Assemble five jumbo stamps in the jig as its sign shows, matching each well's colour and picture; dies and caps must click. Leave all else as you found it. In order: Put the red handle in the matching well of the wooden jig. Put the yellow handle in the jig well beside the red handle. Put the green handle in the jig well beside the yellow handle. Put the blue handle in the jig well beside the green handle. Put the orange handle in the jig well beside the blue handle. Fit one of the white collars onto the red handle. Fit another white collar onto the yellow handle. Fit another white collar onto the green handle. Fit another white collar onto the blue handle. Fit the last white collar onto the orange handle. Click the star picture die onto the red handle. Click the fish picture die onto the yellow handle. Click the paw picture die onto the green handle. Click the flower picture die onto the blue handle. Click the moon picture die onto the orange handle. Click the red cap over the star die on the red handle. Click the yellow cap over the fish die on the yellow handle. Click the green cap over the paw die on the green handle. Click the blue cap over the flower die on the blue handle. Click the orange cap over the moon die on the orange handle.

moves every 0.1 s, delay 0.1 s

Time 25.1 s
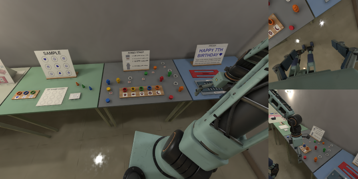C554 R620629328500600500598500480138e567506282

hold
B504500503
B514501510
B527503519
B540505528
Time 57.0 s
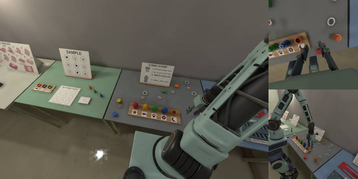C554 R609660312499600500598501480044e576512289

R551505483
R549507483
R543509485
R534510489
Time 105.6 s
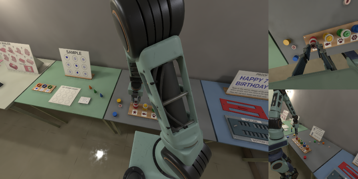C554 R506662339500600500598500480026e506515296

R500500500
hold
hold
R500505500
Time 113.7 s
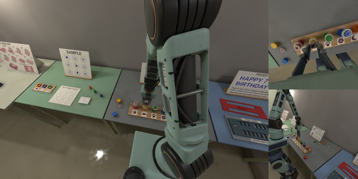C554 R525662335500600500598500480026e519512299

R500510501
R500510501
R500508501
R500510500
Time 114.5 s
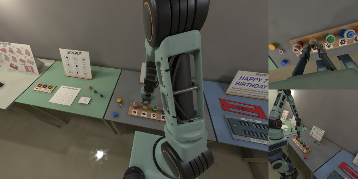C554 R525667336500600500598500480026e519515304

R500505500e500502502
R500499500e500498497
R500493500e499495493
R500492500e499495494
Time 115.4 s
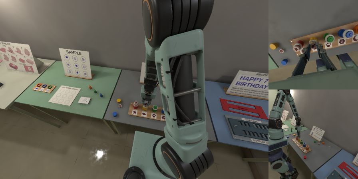C554 R525664335500600500598500480026e518514301

R500504500500500500506
R500507500500500500518
R500505500
hold
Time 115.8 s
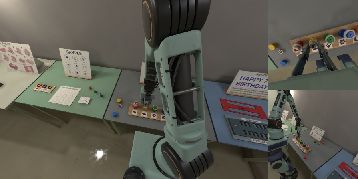C554 R526666335500600500598500480043e518515303

hold
hold
R500501500
hold
hold
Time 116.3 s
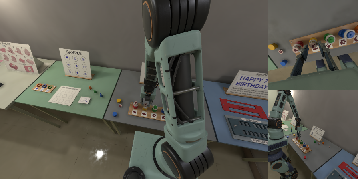C554 R525666335500600500598500480044e519515303

hold
R500491500
R503483502
R517485510
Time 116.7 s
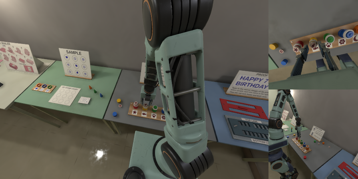C554 R526663336500600500598500480044e519513300

R533492521
R542500526500500500500
R543505527
R543508527
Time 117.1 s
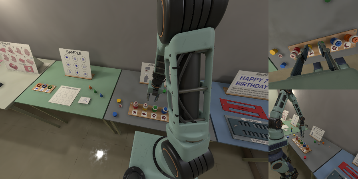C554 R542662346500600500598500480044e527515306

R543509526
R543510526
R542510526
R542511526e520520521
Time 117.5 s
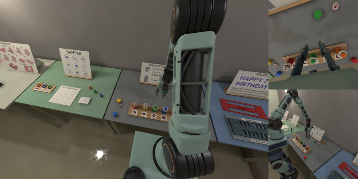C554 R561666357499600500598500480044e538522315

R542511527e520521520
R542512527e522522519
R542512526e523524518
R542513526
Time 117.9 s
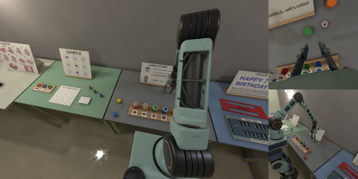C554 R579671368500600499598500480044e547532324

R540514525
R536514522
R528513518
R516511511
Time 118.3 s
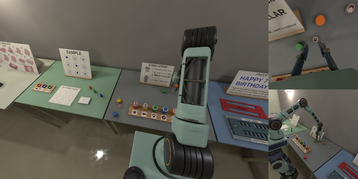C554 R595677378499600499598500480044e557544330

R505509503
hold
hold
hold
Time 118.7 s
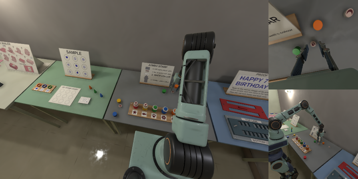C554 R596679379500600500598500480044e558546331

hold
hold
R500507501
R500514501
R500513500
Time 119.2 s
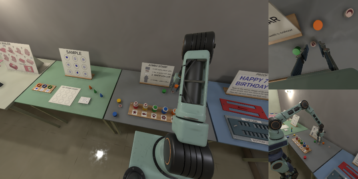C554 R596681379500600500598500480044e559548332

R500507500500500500460
R499503500500500500460
R500502500500500500460
R500501500500500500467
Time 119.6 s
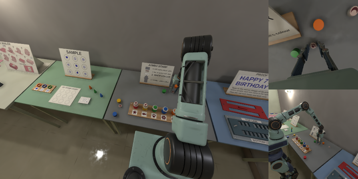C554 R596684379500600500598500480027e559550332

hold
hold
R500494500
R498486498
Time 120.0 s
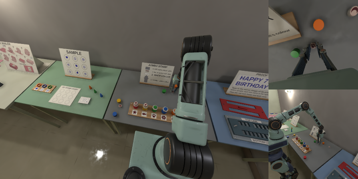C554 R596684379500600500598500480026e559549332

R488478488
R476475477
R468477471
R466482469
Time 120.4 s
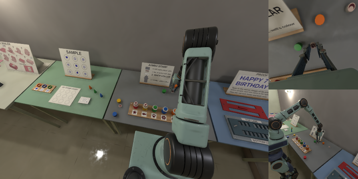C554 R589675372500600501598500480025e553536326

R465485468
R465485467
R465487467e478475480
R464488467e478477479
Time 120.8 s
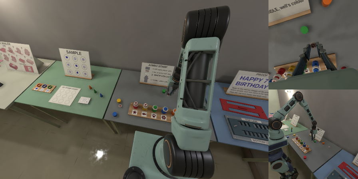C554 R574668358500600501598500480025e544523317

R464488467e480479478
R464489467
R464490467
R465491467
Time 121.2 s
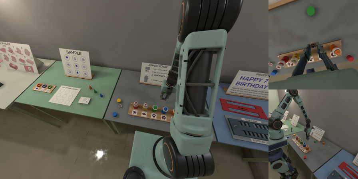C554 R558663344500600501598500480025e536515306

R468494470
R474498476
R485502487
R495505496
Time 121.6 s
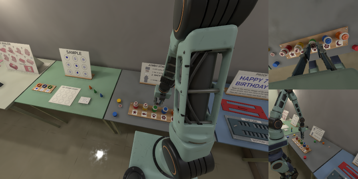C554 R545661332500600500598500480025e531510300

hold
hold
R500500500
hold
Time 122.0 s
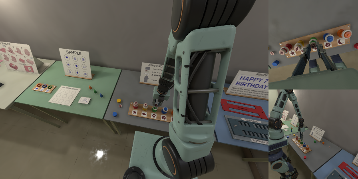C554 R545662332500600500598500480025e531511301

hold
R500505500
R500509500
R500509500
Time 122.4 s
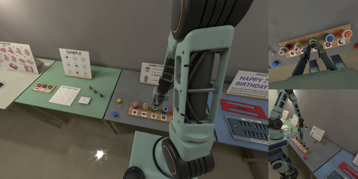C554 R545664332500600500598500480025e532512303

R501508500
R500510500
R500512500
R500515500
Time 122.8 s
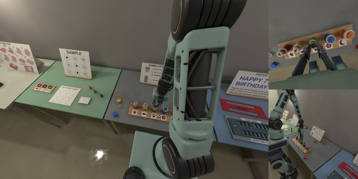C554 R545666333500600500598500480025e533514306

R500516500
R500512500
R500506500
R500499500
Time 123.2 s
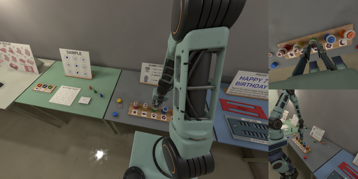C554 R545666332500600500598500480025e533514305

R500494500
R500493499
R500496499
hold
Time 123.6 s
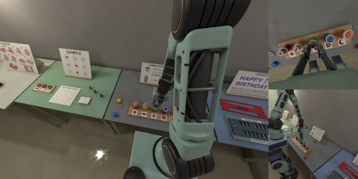C554 R545664332500600500598500480025e532512303

hold
hold
R500504500500500500507
R500507501500500500519
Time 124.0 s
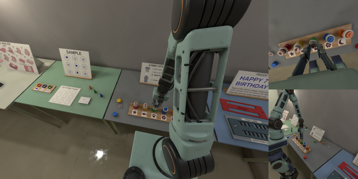C554 R545665332500600500598500480025e532513304

R500505501
hold
hold
hold
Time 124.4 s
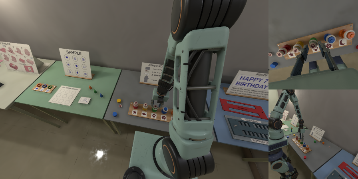C554 R545666332500600500598500480044e533514305

hold
hold
R500491500
R497483500
